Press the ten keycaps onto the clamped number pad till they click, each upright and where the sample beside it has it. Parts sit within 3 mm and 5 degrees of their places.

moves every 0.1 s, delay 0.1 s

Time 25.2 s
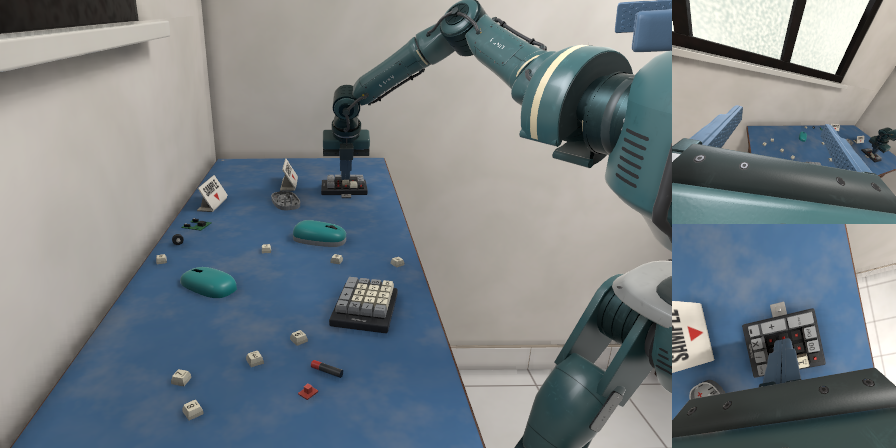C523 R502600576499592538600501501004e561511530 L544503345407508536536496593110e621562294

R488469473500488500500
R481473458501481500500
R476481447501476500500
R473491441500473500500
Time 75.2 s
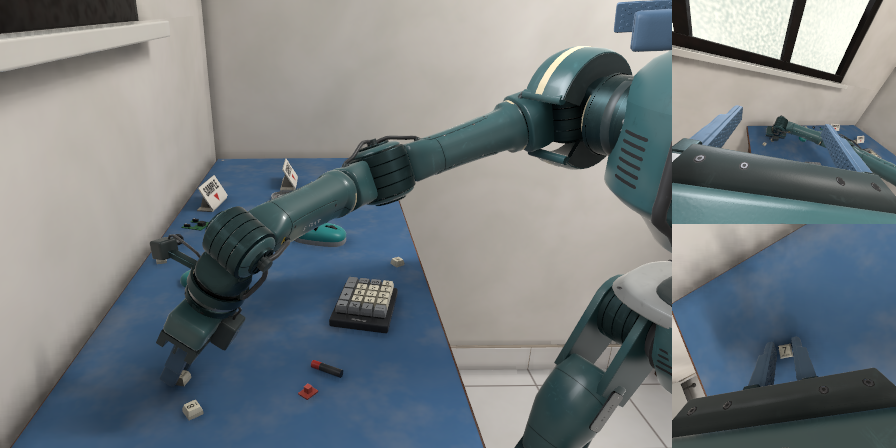C523 R445607390454588512526500597023e514558444 L544503345407508536536496593110e620562294

R500500500500500500497
hold
R500500500500500500497
hold
hold
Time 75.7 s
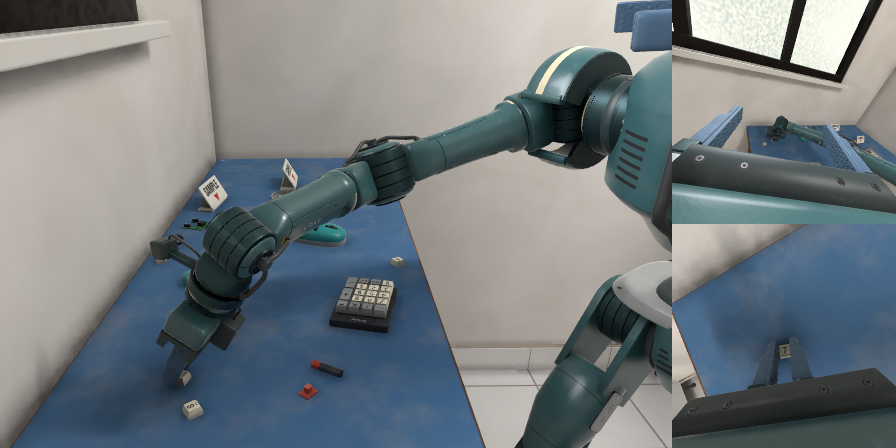C523 R445607390454588512526500597016e514558444 L544503345407508536536496593110e620562294

R500500500500500500496
R500500500500500500509
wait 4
R500493501
R501483502
R502469508
R505460517500499500500
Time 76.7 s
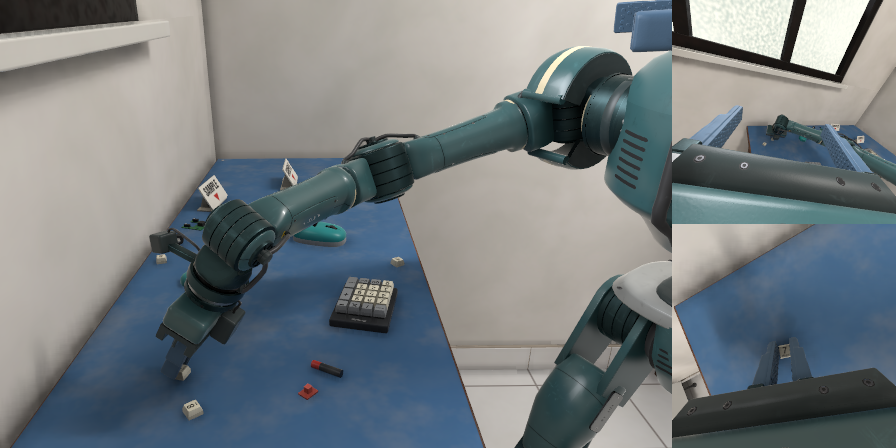C523 R445603391454588512526500597016e514557445 L544503345407508536536496593110e620562294

R509462533500498499500
R514473549500498499500
R517486561500498499500
R518497565501498499500
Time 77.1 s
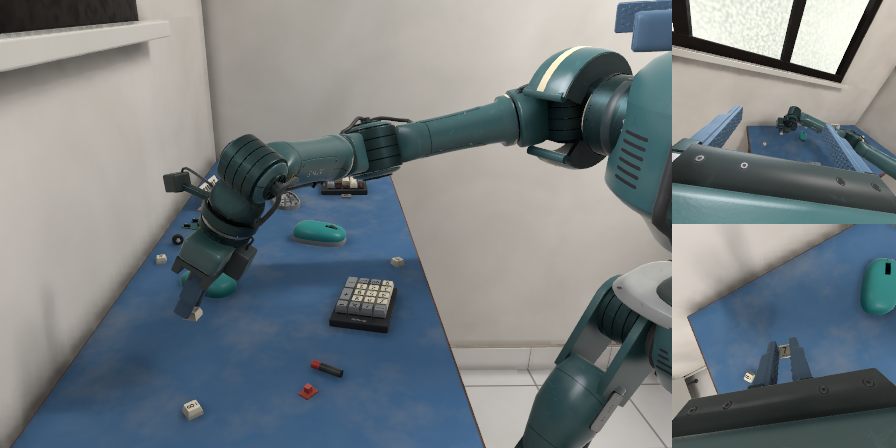C523 R449588404454588511523501597016e511553462 L544503345407508537536496593110e621563294

R519501566501498499500
R519502565500498499500
R519501565500497499500
R519501566500497499500
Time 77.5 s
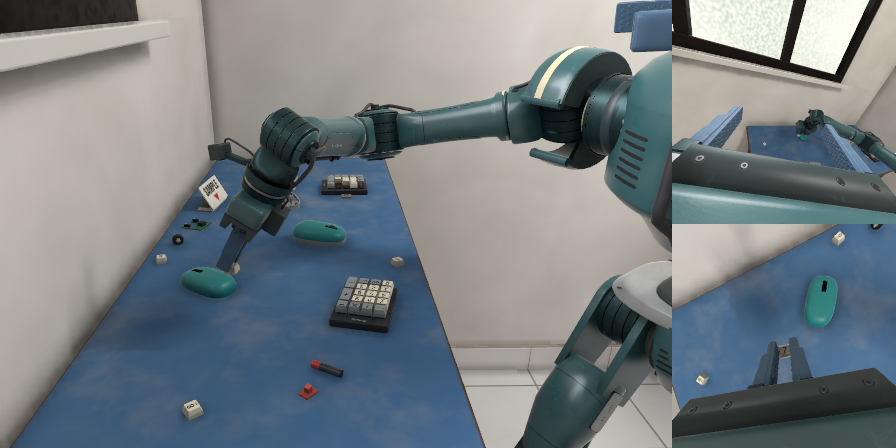C523 R457587431453588509520500598016e517553491 L544503345407508537536496593110e620563294

R519501566500497499500
R519501565500497499500
R519501564501497500500
R519501564501497500500
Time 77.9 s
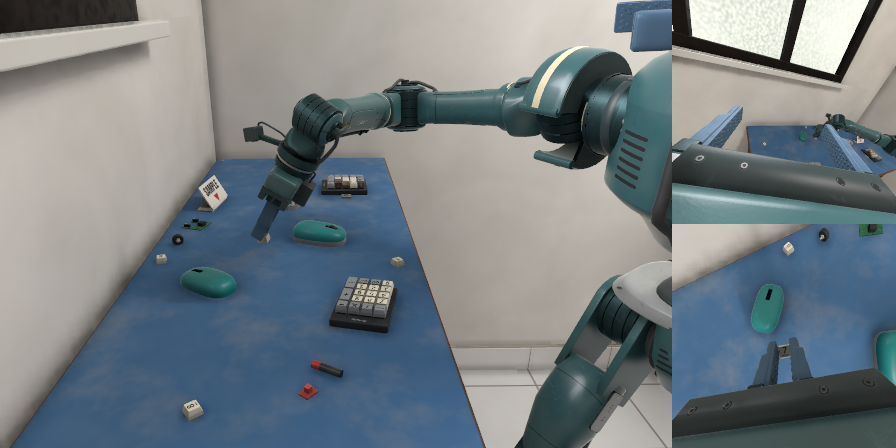C523 R464587456453588507516500599016e533545516 L544503345407508537536496593110e620563294

R519500565500497499500
R518500565499497499500
R518500565500497500500e552463518
R518500565500497500500e549470512
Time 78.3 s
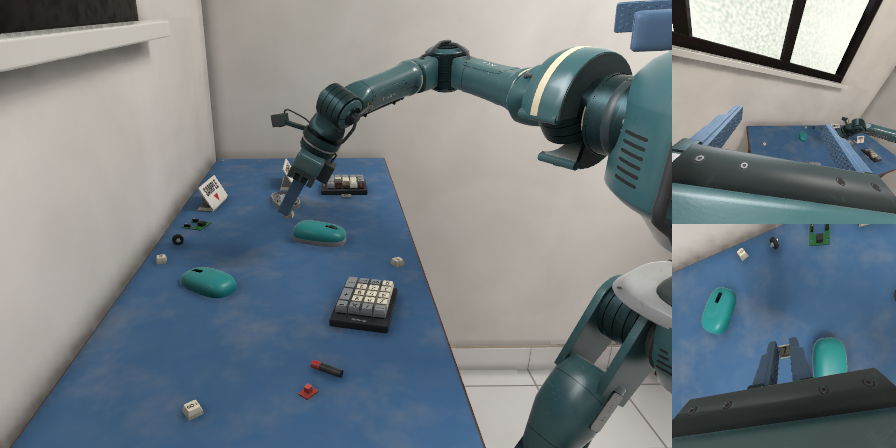C523 R473587486453588505511500599016e555527531 L544503345407508537536496593110e620563294

R519500564500497500500e544476507
R519500564500497500500e540482504
R518500565500497500500e535490503
R518500565500497499500e531498503
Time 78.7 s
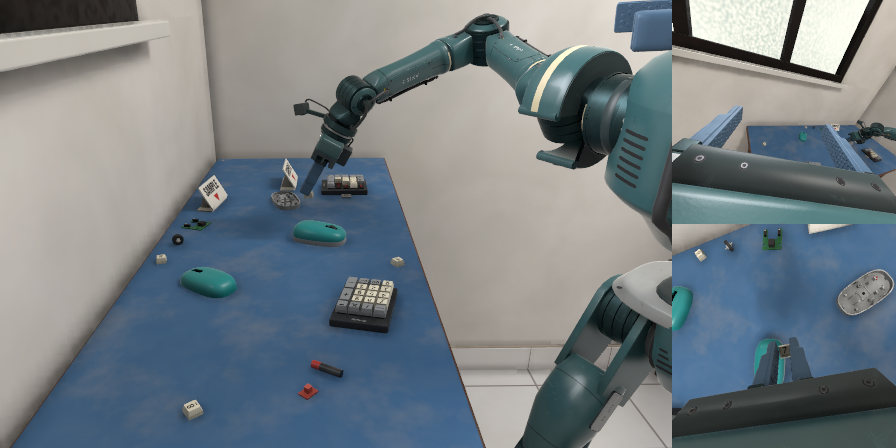C523 R481587514452588503506500600016e575516535 L544503345407508536536496593110e621562294

R518500564501497499500e526504503
R518500564501497500500e522509503
R519503565e517516504
R518507563500498500500
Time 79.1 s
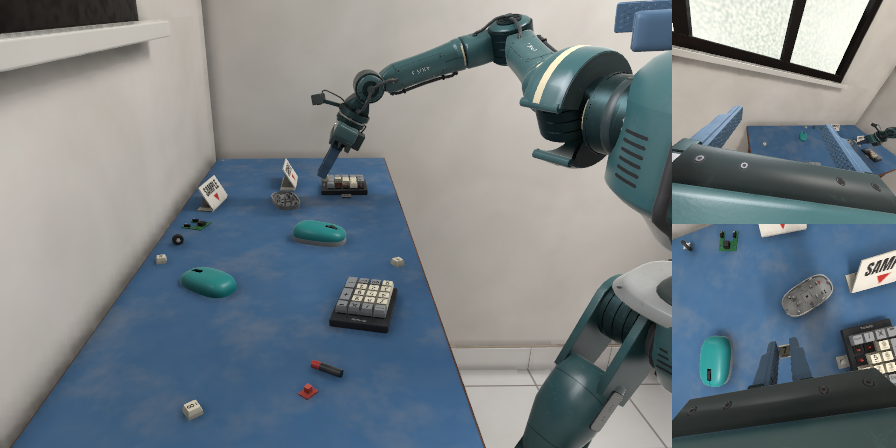C523 R488587538453588501502500600016e587518536 L544503345407508536536496593110e621562294

R516513555500497500500
R513519545
R508519529
R504516515
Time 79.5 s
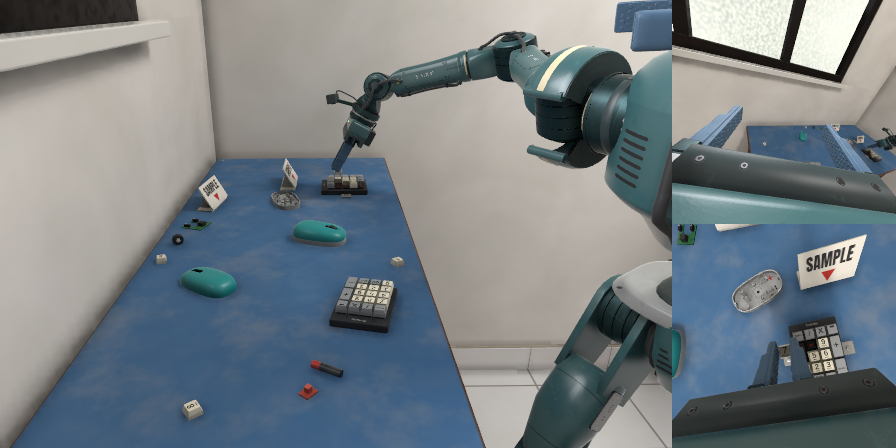C523 R496593566452588499499501600016e589526538 L544503345407508536536496593110e621562294

R501509505
hold
hold
hold
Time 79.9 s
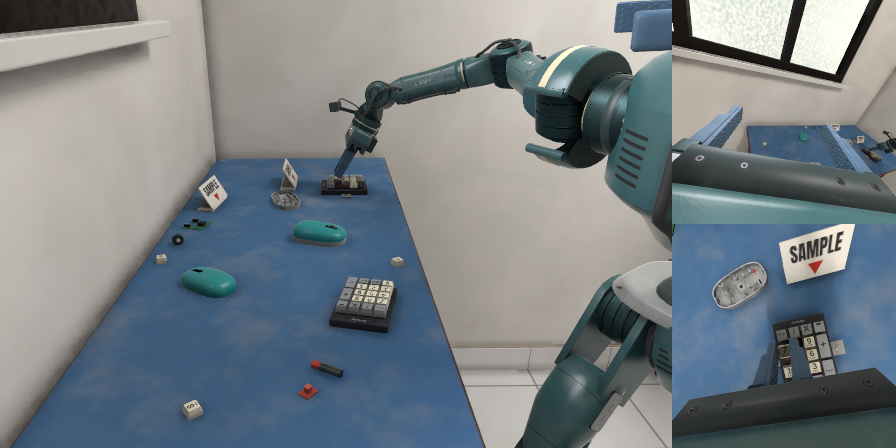C523 R497597570452588499499500600016e588529538 L544503345407508536536496593110e621562294

R498502499501499500500
R495504498
R496506498500499500500
R499507500
R500507500
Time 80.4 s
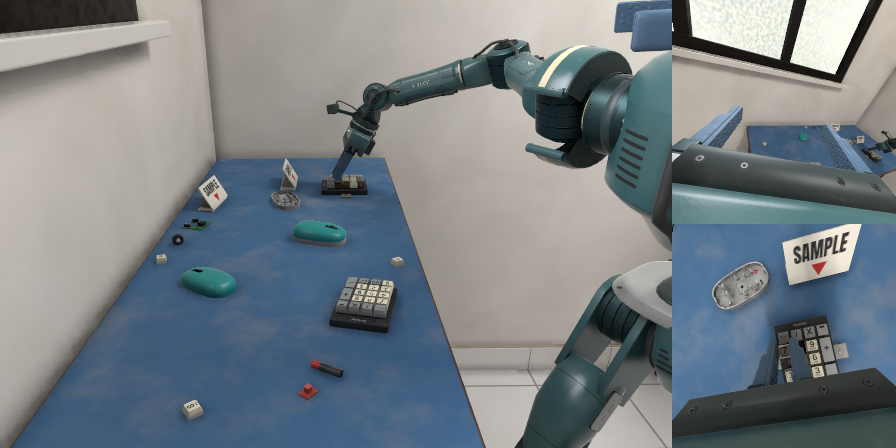C523 R496599569453588499498500600016e587529538 L544503345407508536536496593110e621562294

R500506500
R500504500
R500501500500500500514
R500500500500500500506
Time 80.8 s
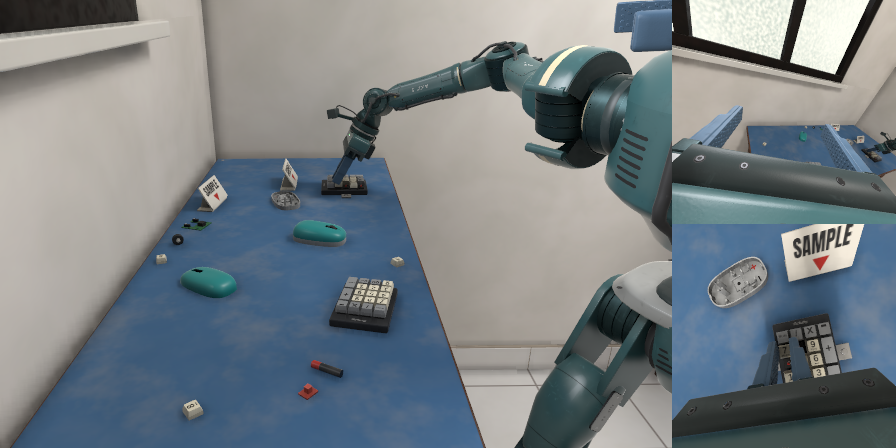C523 R496601569453588499498500600016e586530539 L544503345407508536536496593110e621562294

hold
hold
R500499500500500500508
R500495500
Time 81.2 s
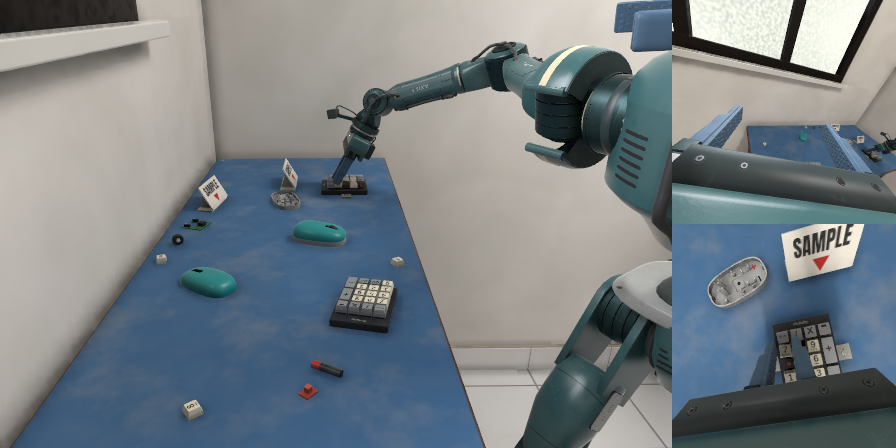C523 R496601569452588499498500600022e586530539 L544503345407508536536496593110e621562294

R500491500
R500493500
hold
hold
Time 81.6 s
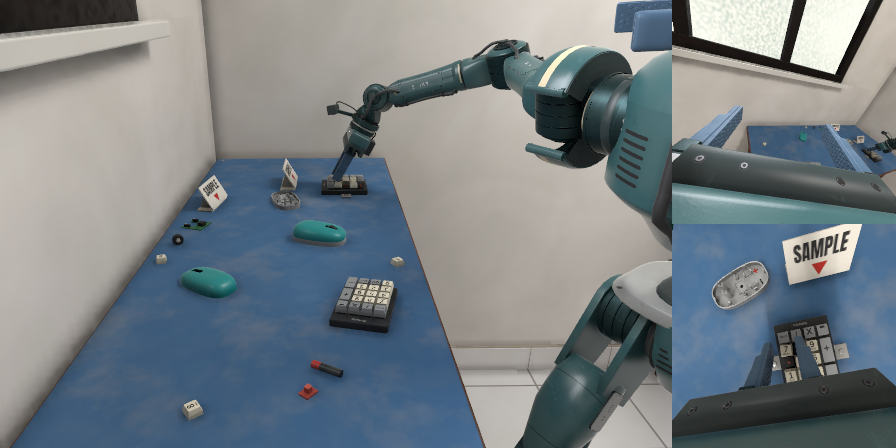C523 R496599569452588499498500600030e587529538 L544503345407508536536496593110e621562294

R499500501500500500470
hold
R499502500
hold
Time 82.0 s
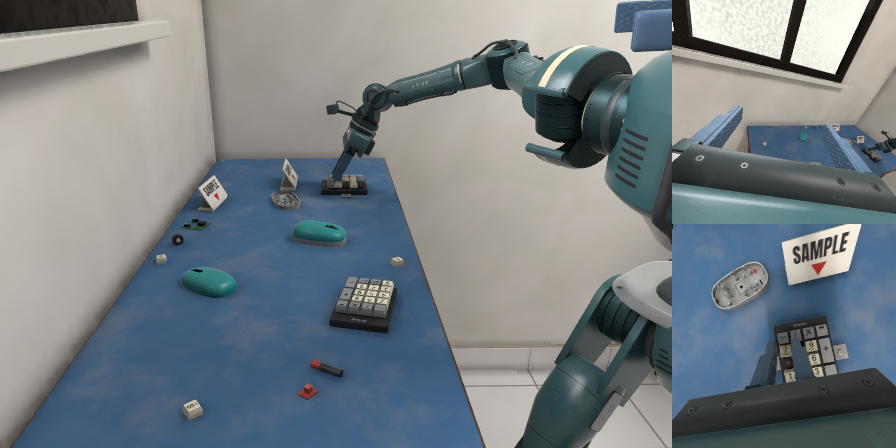C523 R496599569453588499498500600016e587529538 L544503345407508536536496593110e621562294

R500502500
R500502500
hold
hold
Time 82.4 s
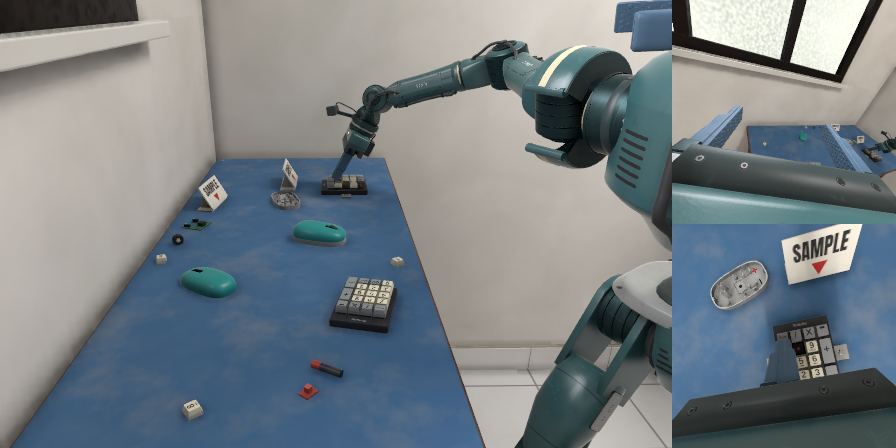C523 R496599569452588499498500600000e586530538 L544503345407508536536496593110e621562294

hold
hold
hold
hold
hold
R500501500
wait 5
R500501500
hold
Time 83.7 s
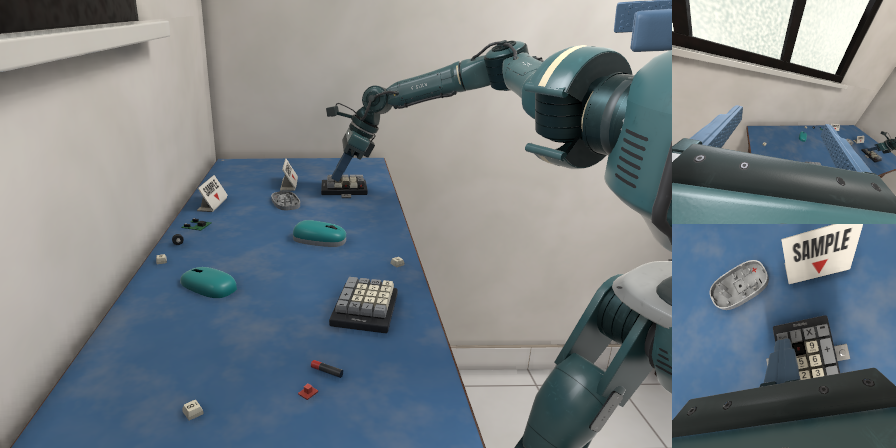C523 R496600569452588499498500600000e586530538 L544503345407508536536496593110e621562294

hold
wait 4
R500501500
hold
hold
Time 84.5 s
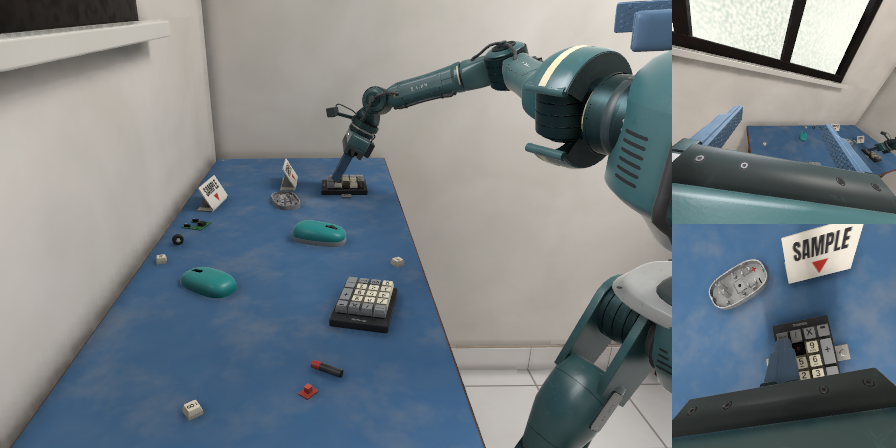C523 R496600569453588499498500600000e586530538 L544503345407508536536496593110e621562294

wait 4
R500500500500498500500
R500500500500496500500
R500500500500495500500
R500500500500495500500
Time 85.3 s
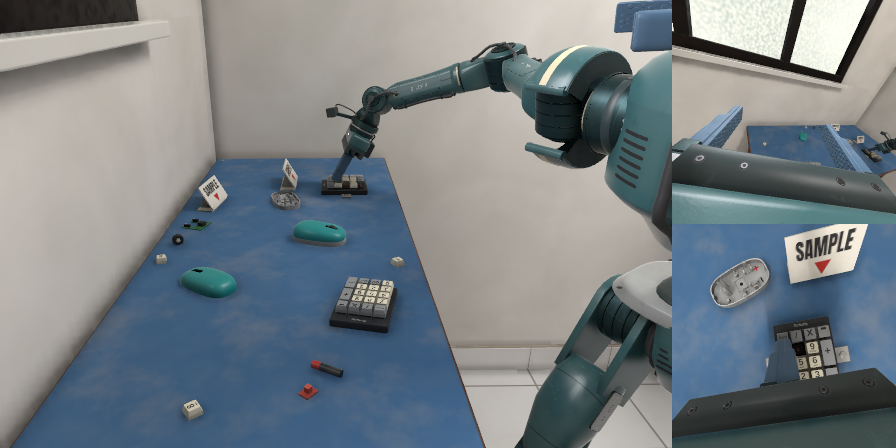C523 R496600569453588497494500600000e586531539 L544503345407508536536496593110e621562294

R500501500
R500502500
R500503500
R500504500
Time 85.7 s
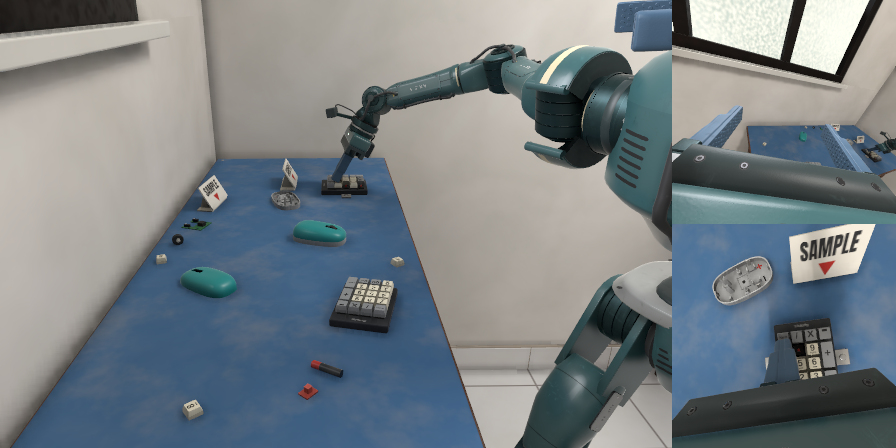C523 R496601569453588496490500600000e586532539 L544503345407508536536496593110e621562294

hold
hold
R499497498500500499536
R498489495e502497500
R496476484500499500500
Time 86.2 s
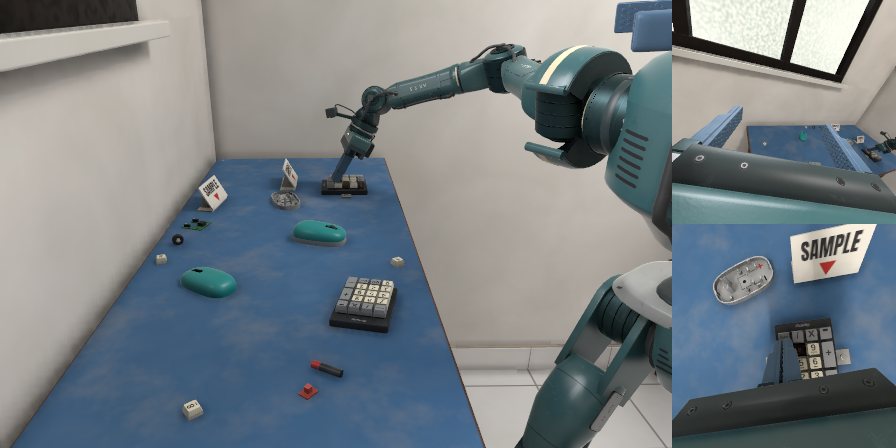C523 R495600569453588496490500600006e586531539 L544503345407508536536496593110e621562294

R495469471500498500500
R491473455500497500500
R488481444500496500500
R486490437500496500500
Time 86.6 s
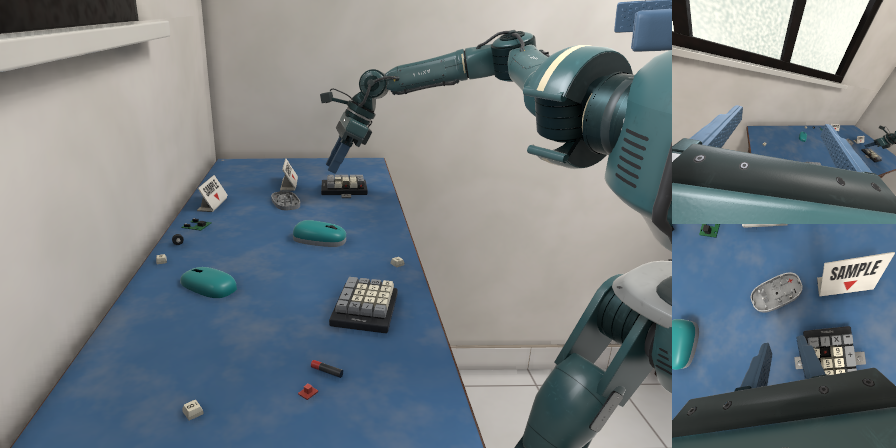C523 R492589554453588494487499599036e588525538 L544503345407508536536496593110e621562294

R486497436499496500500e491490498
R486500435499495500500e486496499
R486500435500494500500
R486500435500494500500
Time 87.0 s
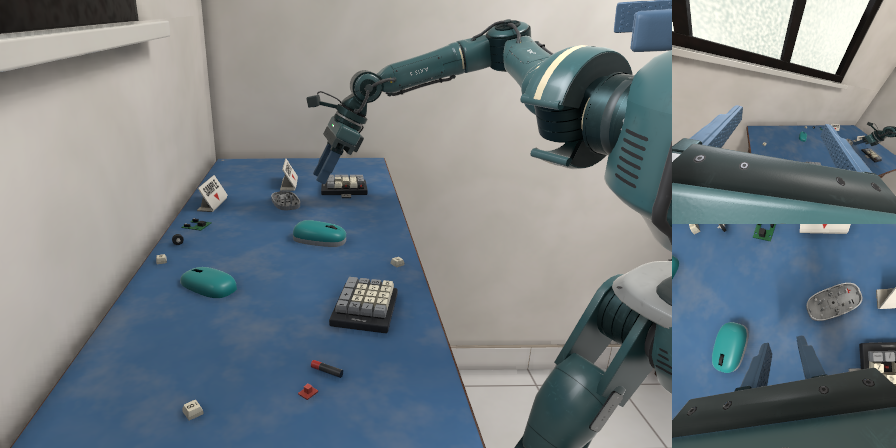C523 R486587526454588491480499598036e585520537 L544503345407508536536496593110e621562294

R486500435499494500500
R486500435499494500500
R486500435500494500500
R486500435500494500500e463519495
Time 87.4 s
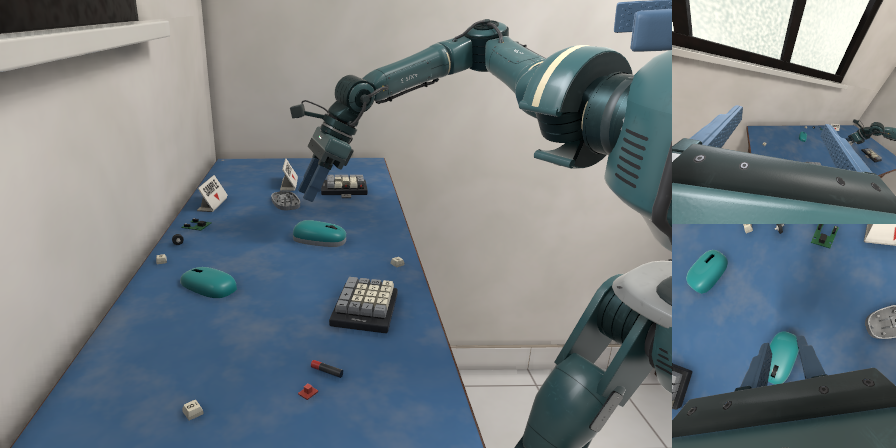C523 R480587499455588487472499596036e573520536 L544503345407508536536496593110e621562294

R486500435499494500500
R486499435499494501500
R487500435500494500500
R486500435500493500500
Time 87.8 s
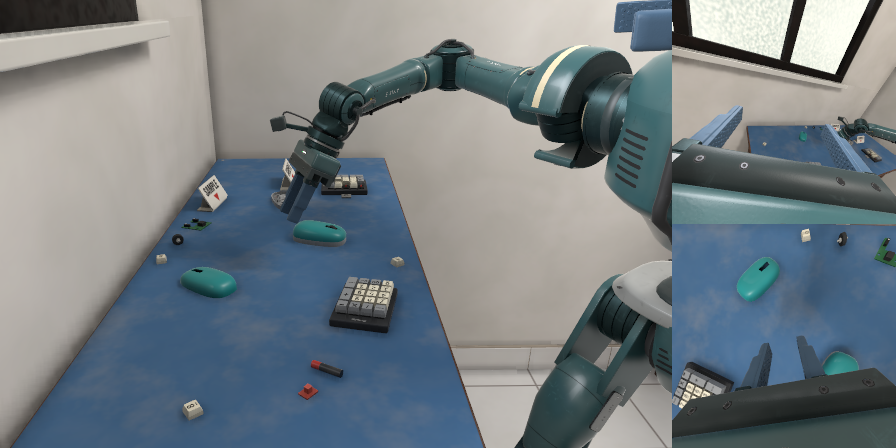C523 R474587471456588483464500593036e555529532 L544503345407508536536496593110e621562294

R486500435500493501500
R486500436500494501500
R486499436500494500500
R486500435500494500500
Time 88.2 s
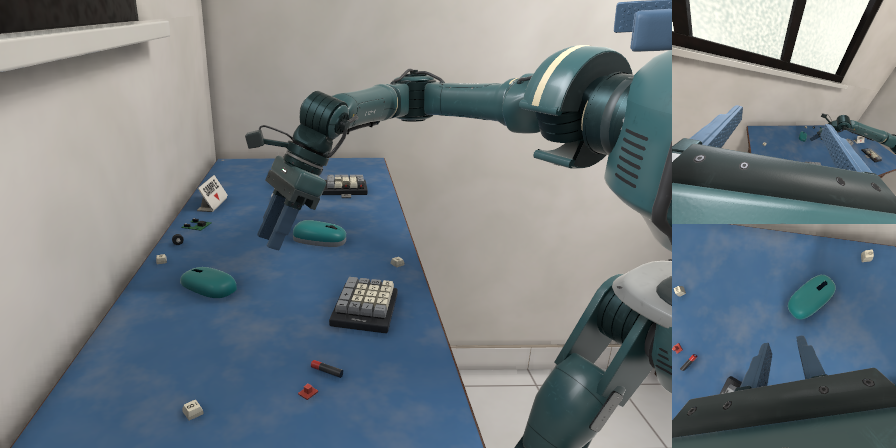C523 R468587443458588479455499589036e535542519 L544503345407508536536496593110e621562294

R487500435500494500500e465518450
R487500435499494501500e469512447
R486499435499495501500
R487500435500495500500
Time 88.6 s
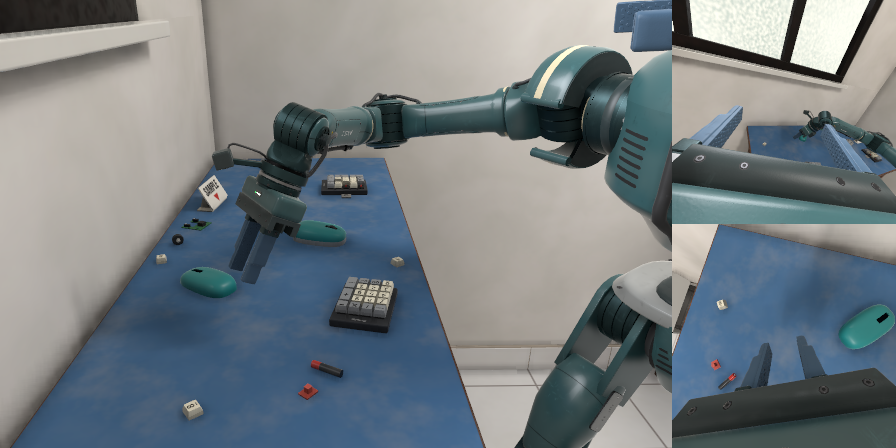C523 R462587415460588475447500585036e520551497 L544503345407508536536496593110e621562294

R487500435500495500500
R486503436500496501500
R487509439499496501500
R490522452499496501500
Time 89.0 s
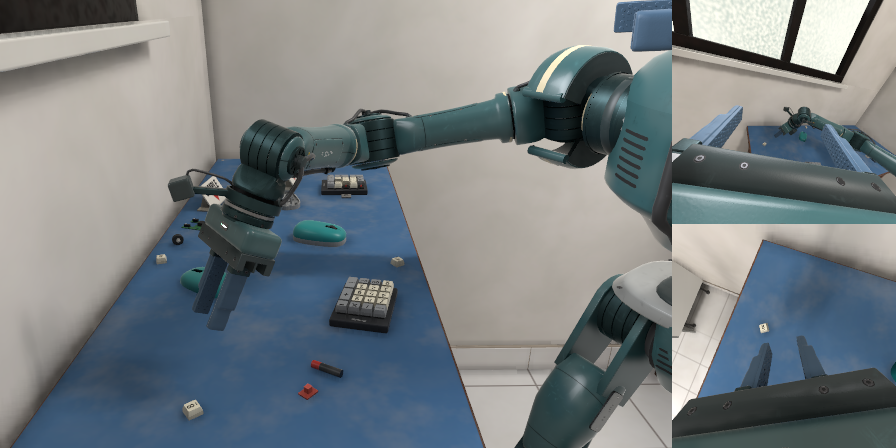C523 R457587391462589473442500582036e512553470 L544503345407508536536496593110e621562294

R493532468
R495531484500499501500
R498522494
R499512500
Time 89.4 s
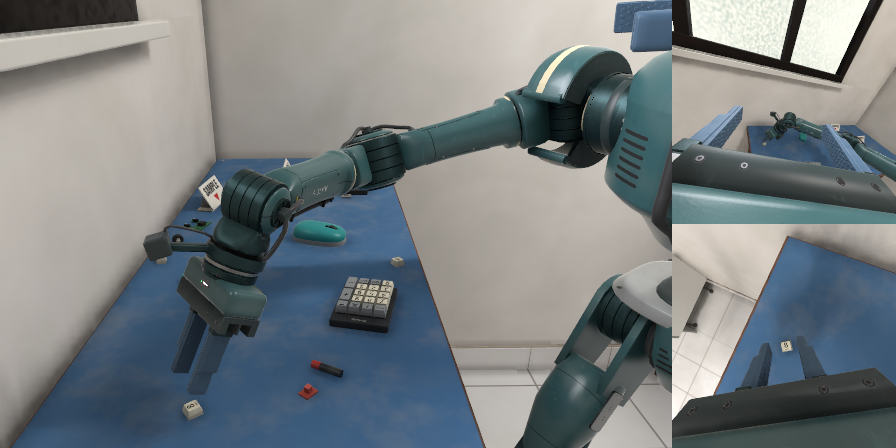C523 R454599375463588472439500579036e512556455 L544503345407508536536496593110e621562294

hold
hold
hold
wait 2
R500503500500500500497
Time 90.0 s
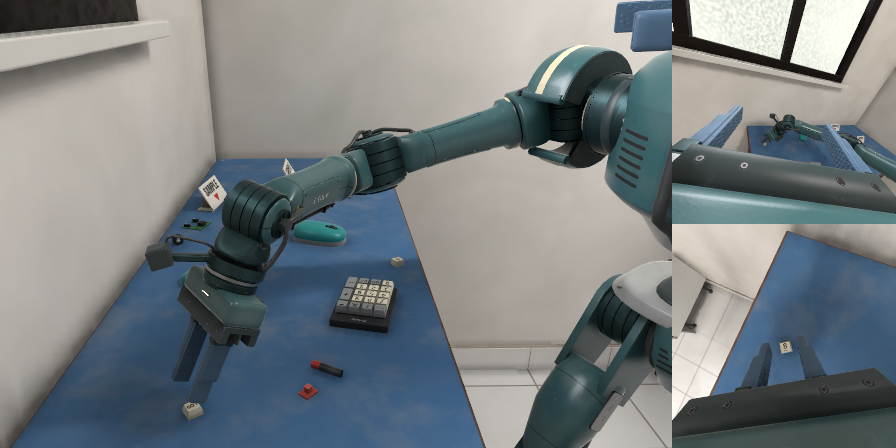C523 R454601375462588472439500580036e513558455 L544503345407508536536496593110e621562294

R499505499500500499496
R498508498
R498509498499501500497
R498510499
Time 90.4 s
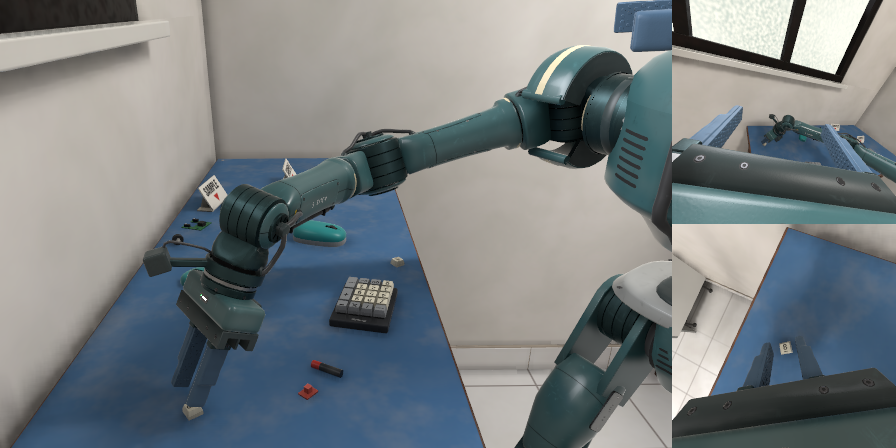C523 R453602375463588472439500580032e513558454 L544503345407508536536496593110e621562294

R499508500500500500497
R500506500
R501504500500500500497
hold
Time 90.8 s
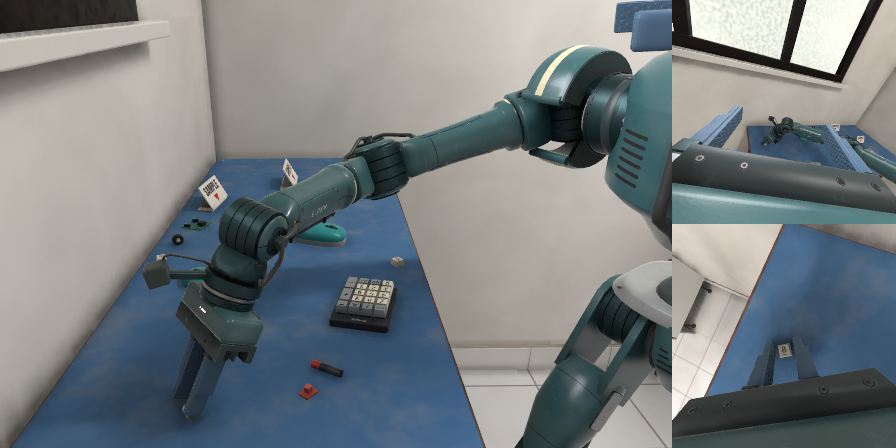C523 R453606375463588472440500580026e513560453 L544503345407508536536496593110e621562294

R500500500
hold
R500500500500500500497
R500500499500500500496
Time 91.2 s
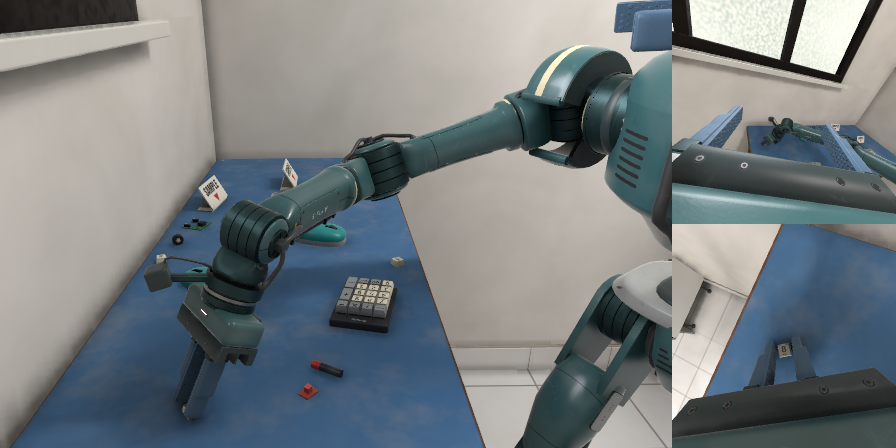C523 R453607375463588472440500580020e513560453 L544503345407508536536496593110e621562294

hold
R500499500500500500497
hold
hold
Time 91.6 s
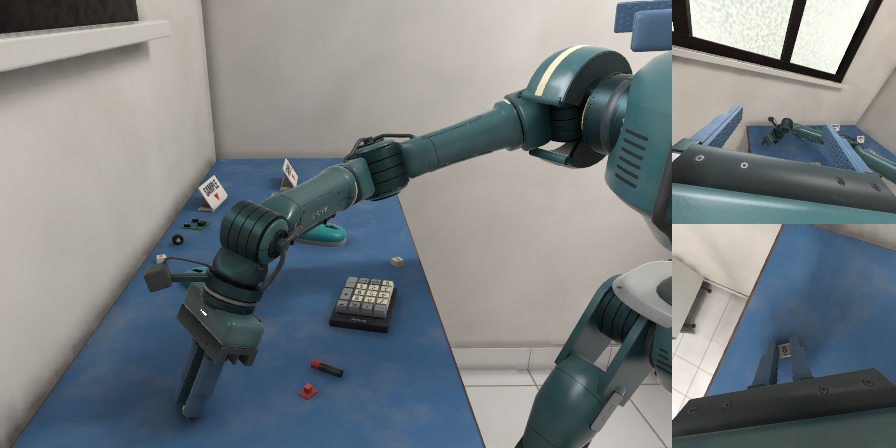C523 R453607374463588472440500580017e513560453 L544503345407508536536496593110e621562294

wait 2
R500493500
R500484502
R501469508500501500500
R504459518500503500500
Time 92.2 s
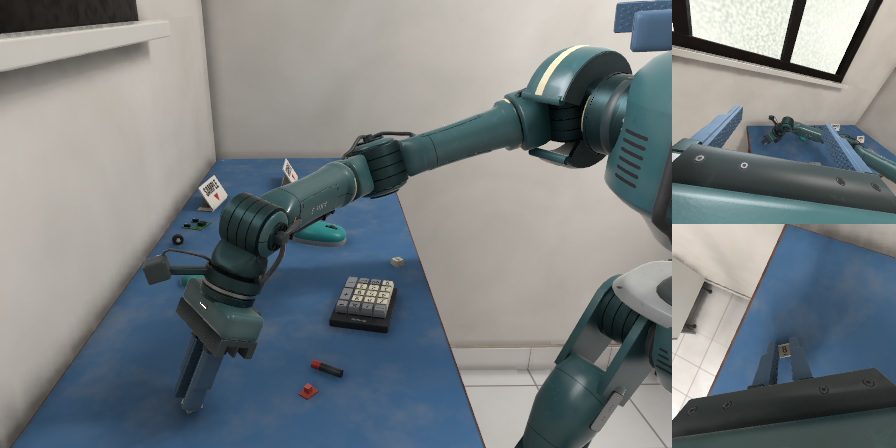C523 R453603375463588471440500580017e513558454 L544503345407508536536496593110e621562294

R507462535500504500500
R511474551500504500500
R513487562500504500500
R514497566501505499500
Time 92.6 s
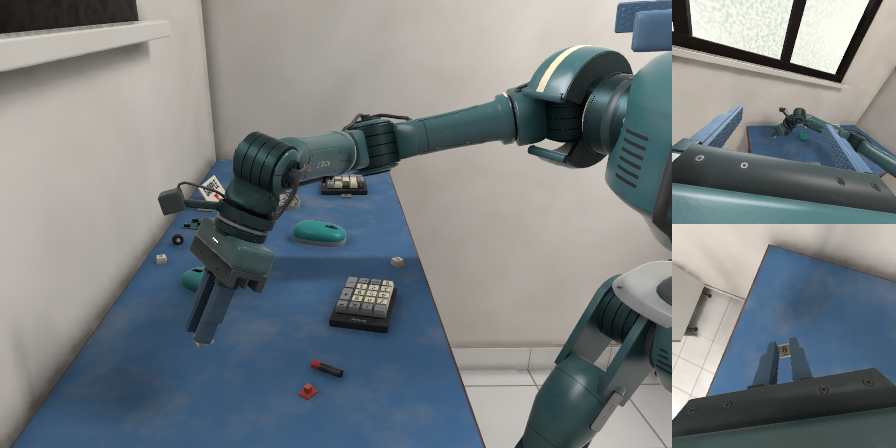C523 R456588388461588473444500583017e512554468 L544503345407508537536496593110e621562294

R515501567501506499500
R515502567500506499500
R515502568500506499500
R515502568500506499500
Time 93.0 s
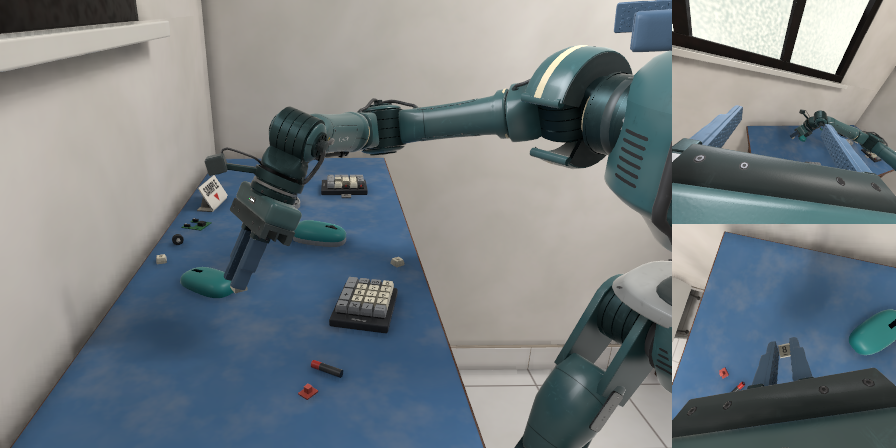C523 R462587416458588476451500587017e519552495 L544503345407508537536496593110e621562294

R515501568500506500500
R515501568501507500500
R514501567501507499500
R514501566500507499500
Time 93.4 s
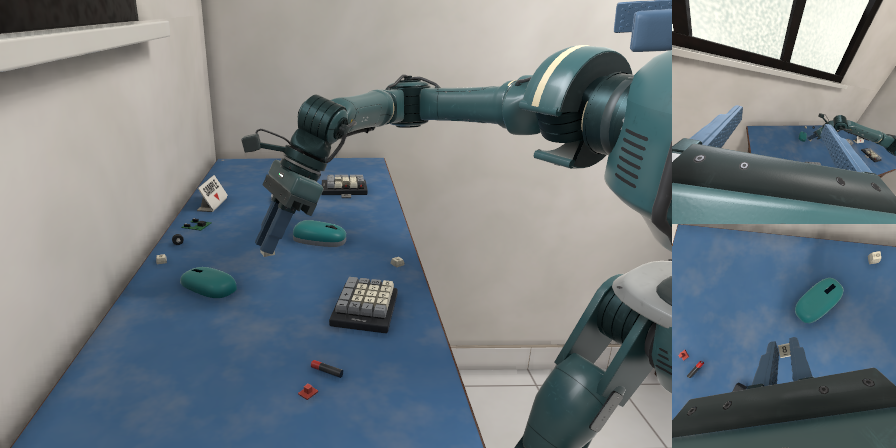C523 R468587445456588481459499591017e535543518 L544503345407508537536496593110e621562294

R515501567500507499500
R515500567500507500500e550468525
R514500567500507500500
R514500567500507500500
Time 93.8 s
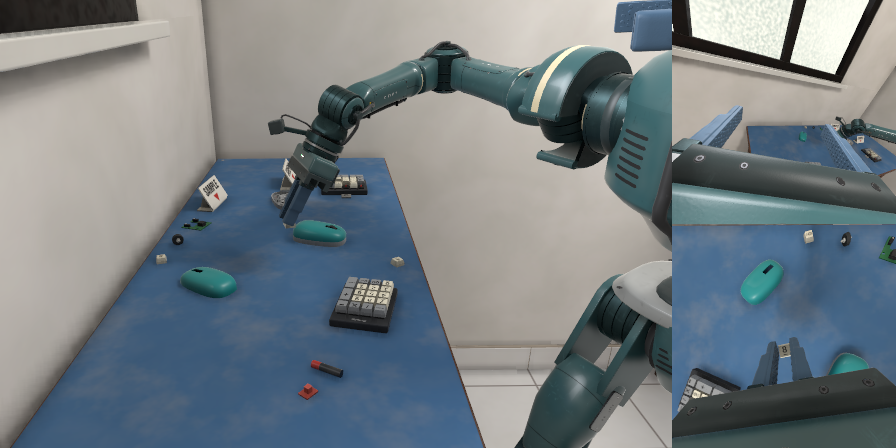C523 R475587474454588485469500595017e555529531 L544503345407508537536496593110e621562294

R515500567501507499500
R515500567500507499500
R514500567500507500500e533489503
R514500567501507500500e531495503
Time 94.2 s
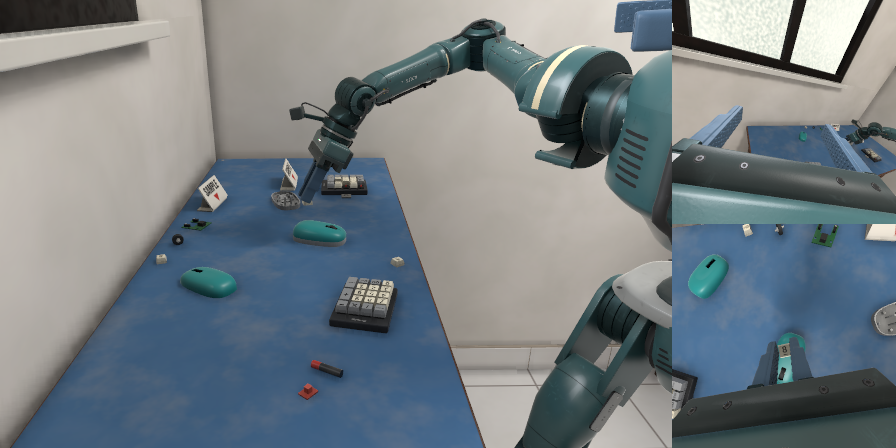C523 R481587503453588490479500598017e573519535 L544503345407508536536496593110e621562294

R514501566501506500500e526499502
R514501566500506500500e523503502
R515500567500506500500e519507502
R515500567500506500500e514512503
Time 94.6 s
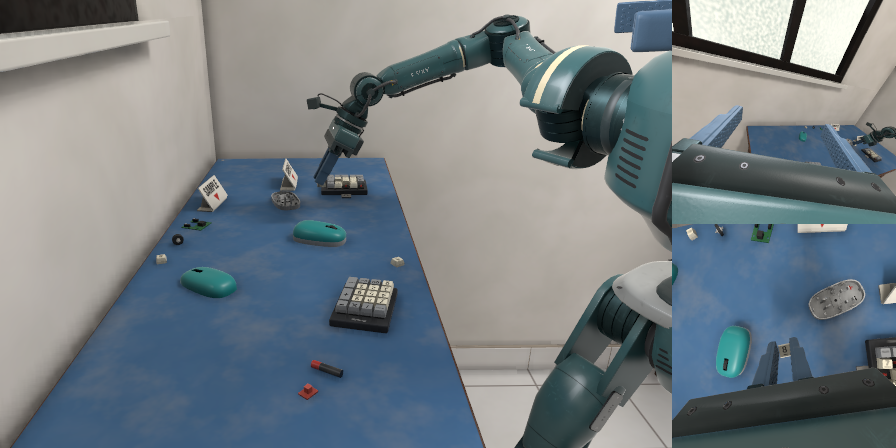C523 R487587531452588495488500599017e585518537 L544503345407508536536496593110e621562294

R515503566501505500500
R514507564501504500500
R512513558500503500500
R510519547500503500500
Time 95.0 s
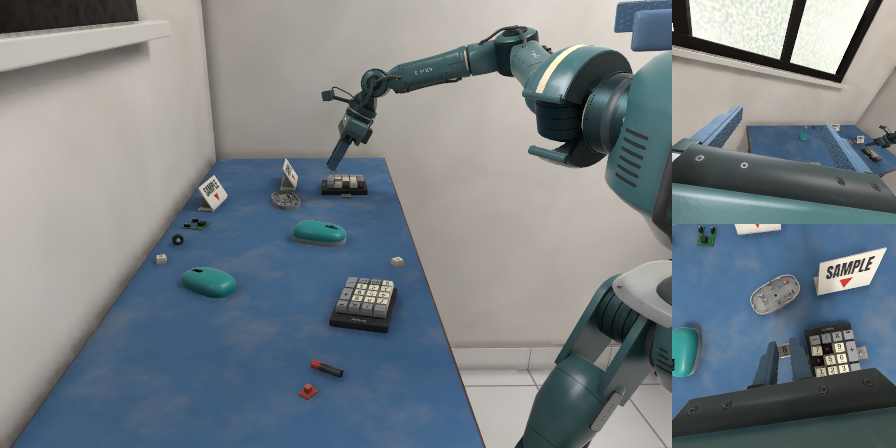C523 R493588556452588498495500600017e589524538 L544503345407508536536496593110e621562294

R506519530
R503516514
R501509505
hold
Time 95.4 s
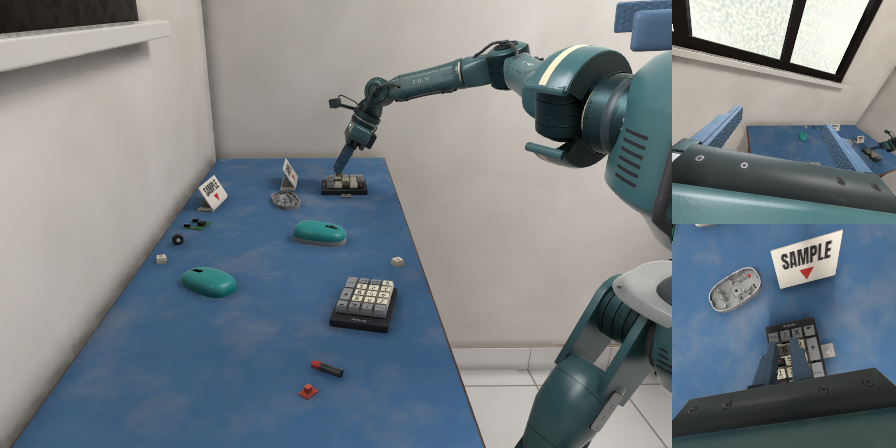C523 R497596573452588499498501600017e587530539 L544503345407508536536496593110e621562294

hold
R498502500501501499500
R496504500
R497505500
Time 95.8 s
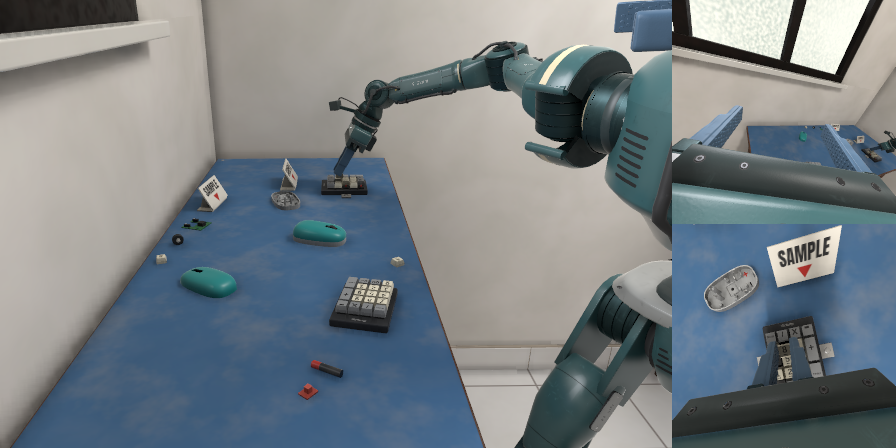C523 R497597574452588499499500600017e586530539 L544503345407508536536496593110e621562294

R499505500
R500506500
R500505500
hold
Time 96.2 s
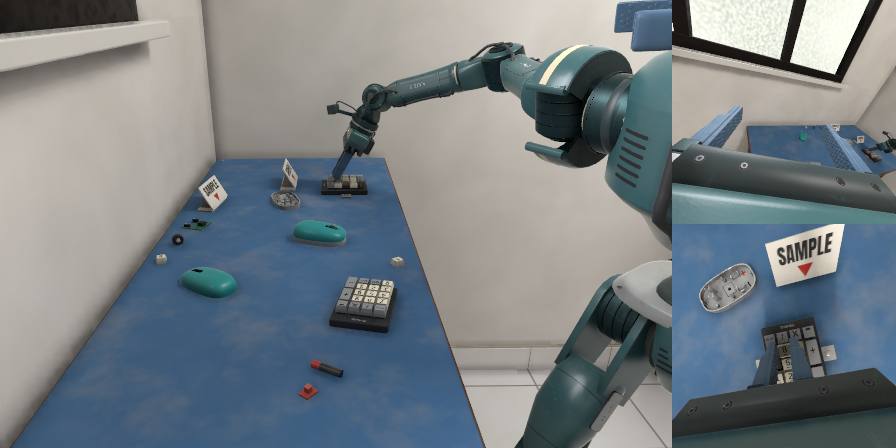C523 R496600574453588500499499600017e585531539 L544503345407508536536496593110e621562294

R500501500500500501507
hold
R500500500
hold
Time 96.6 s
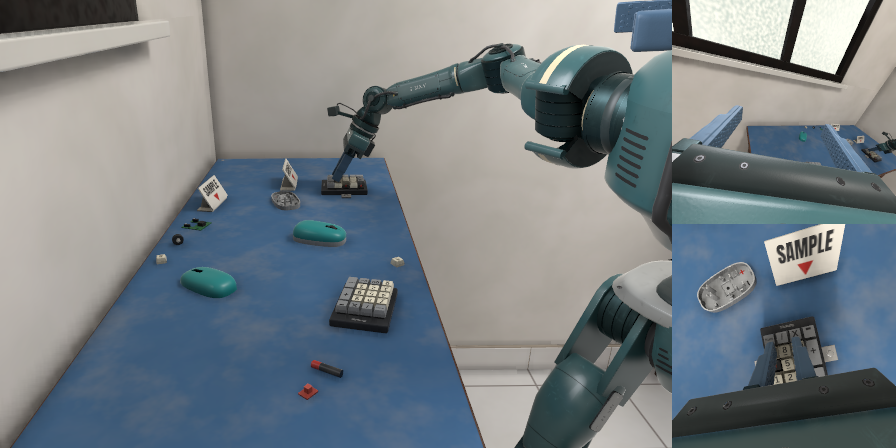C523 R496601574452588500499499600023e585531539 L544503345407508536536496593110e621562294

R500499500500500500506
R500496500
R500493500
hold
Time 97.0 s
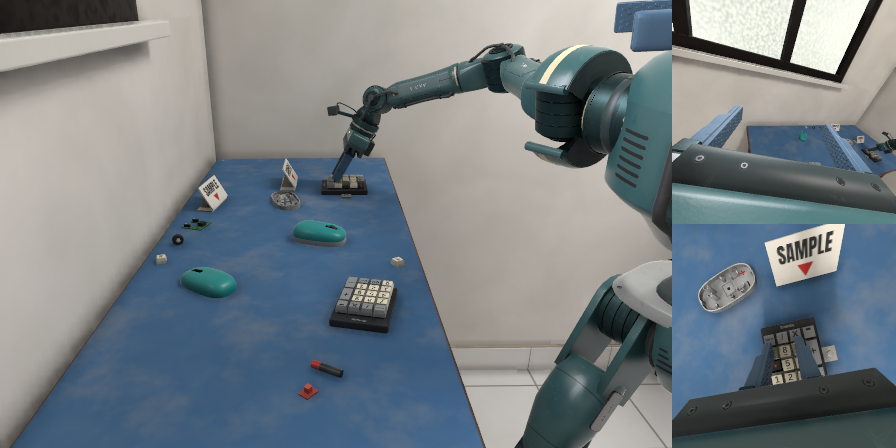C523 R496600574452588500499499600030e585531539 L544503345407508536536496593110e621562294

hold
hold
R500500500500500499470
hold
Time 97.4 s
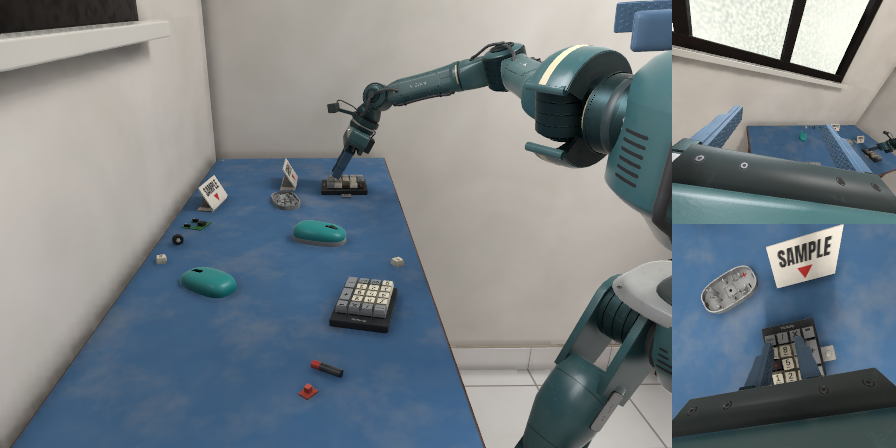C523 R496599574452588500499499600030e585530539 L544503345407508536536496593110e621562294

hold
hold
hold
hold
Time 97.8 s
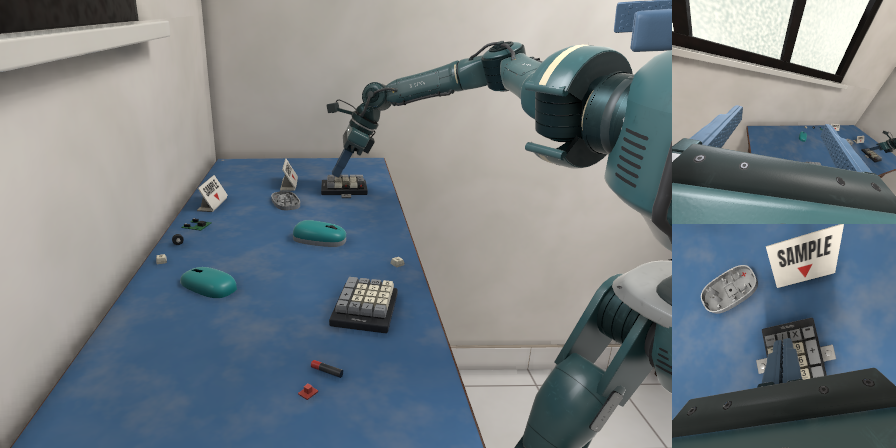C523 R496599574453588500499499600001e585530538 L544503345407508536536496593110e621562294

R500501500
R500503500
R500504500
R500505500e501505500
